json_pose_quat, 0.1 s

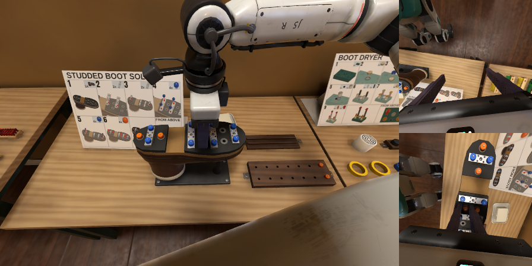R 377 -108 963, 0 0 -100, 96 -28 0, 22. L 365 381 1089, 0 0 -100, 0 100 0, 128. Base. Head -18 52. Camera 141 -23 1305, 59 -19 -79, -31 -95 0
{"right": {"position": [0.377, -0.108, 0.963], "rotation": [0.001, 0.801, 0.599, 0.001], "gripper": 0.022}, "left": {"position": [0.365, 0.381, 1.089], "rotation": [0.000, -0.001, 1.000, 0.000], "gripper": 0.128}, "base": [0.000, 0.000, 0.000], "head": [-0.315, 0.907]}

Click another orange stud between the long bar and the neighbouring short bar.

{"right": {"position": [0.377, -0.108, 0.969], "rotation": [0.002, 0.801, 0.599, 0.001], "gripper": 0.028}, "left": {"position": [0.365, 0.381, 1.088]}, "head": [-0.314, 0.907]}
